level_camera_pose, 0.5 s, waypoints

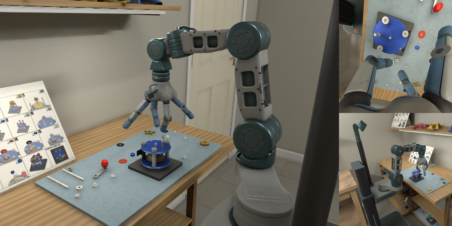R -24 376 969, 0 100 -1, -44 1 90, 27, tips 0 -23 158, 124 0 138, 0 23 158, -124 0 138. Base. Camera 507, 1 32 95, 100 -2 0
R494594492500600499456501590027t500500500i500500500m500500500r500500500 B500500500

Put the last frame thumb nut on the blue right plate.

R495610499500600500455500590027m500499500r501500501
